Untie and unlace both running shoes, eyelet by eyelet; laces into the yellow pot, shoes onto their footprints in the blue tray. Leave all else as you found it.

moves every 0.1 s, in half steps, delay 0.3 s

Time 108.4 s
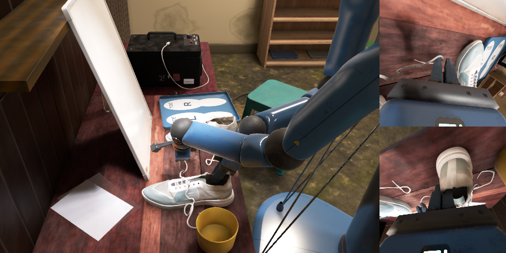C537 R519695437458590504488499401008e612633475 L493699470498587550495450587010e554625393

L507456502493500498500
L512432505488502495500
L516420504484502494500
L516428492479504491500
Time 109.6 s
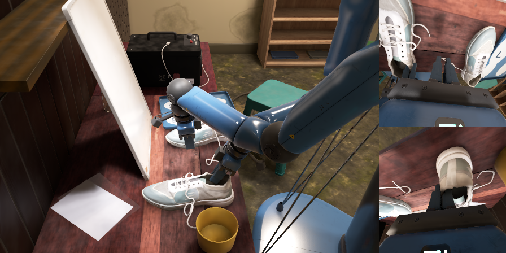C537 R519695437458590504488499401008e612633475 L501678454517598507497493600010e552622397

L516504442474504494500
L519512435481504505500
L519518435485506512500
L510528458483504498500
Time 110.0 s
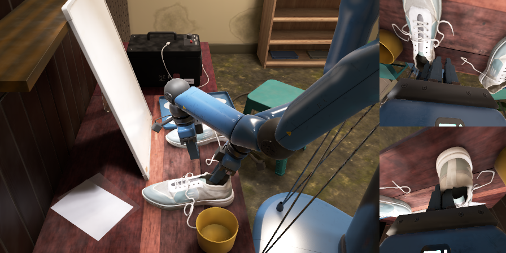C537 R519695437458590504488499401008e612633475 L505679443524596488500513599010e551622398

L499534488479502483500
L494526501481500480500
L494514501485500483500
L485508498491500490500
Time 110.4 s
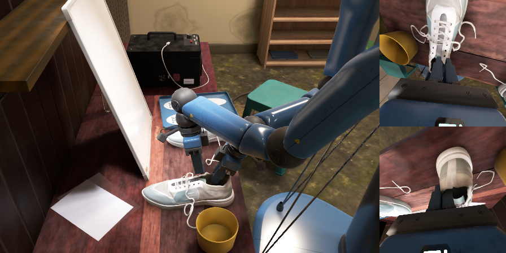C537 R519695437458590504488499401008e612633475 L507685434525593474504526597010e552623397

L477508498
L471508499
L471508499
L482508501
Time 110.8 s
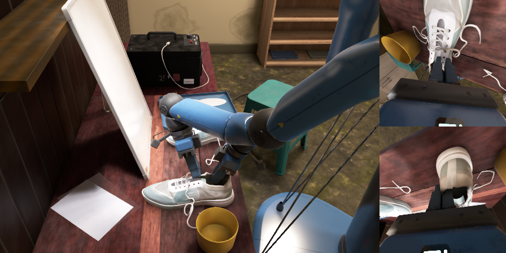C537 R519695437458590504488499401008e612633475 L504688434533589467506533594010e544616403

L494508501
L500504500500500500497
L500504500500500500508
L500504500
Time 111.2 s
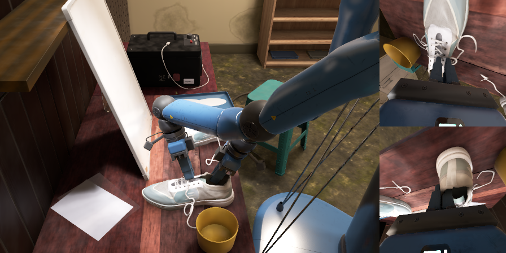C537 R519695437458590504488499401008e612633475 L500689434533589467506533594011e540613405

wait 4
L500504500502500500490
hold
hold
hold
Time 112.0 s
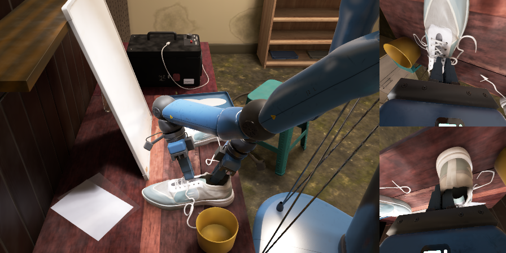C537 R519695437458590504488499401008e612633475 L500689434533588467506533594010e540613405

hold
hold
L501498496
L503484479
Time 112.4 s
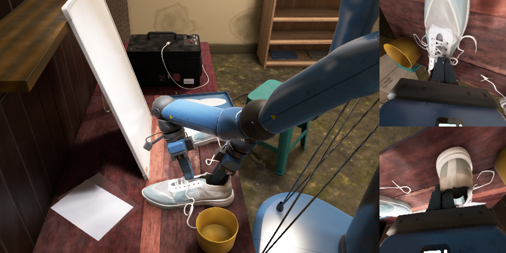C537 R519695437458590504488499401008e612633475 L500689433533589467506533594000e540613405

L502476468503500503500
L504484474506500507500
L502494483506500507500
hold
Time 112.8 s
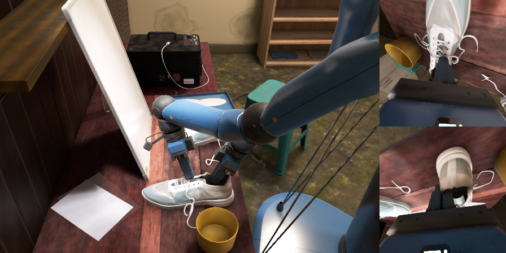C537 R519695437458590504488498401008e612633475 L500686430532589468506532595000e543617401

hold
hold
hold
hold
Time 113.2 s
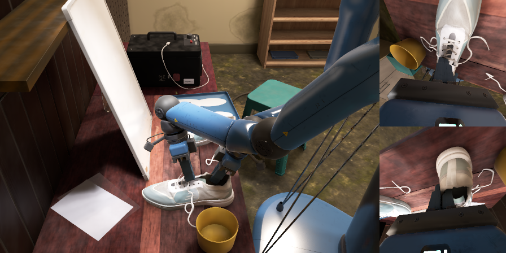C537 R519695437458590504488499401008e612633475 L500685428529591471505529596000e547620397

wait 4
L500500500500500500510
hold
hold
hold
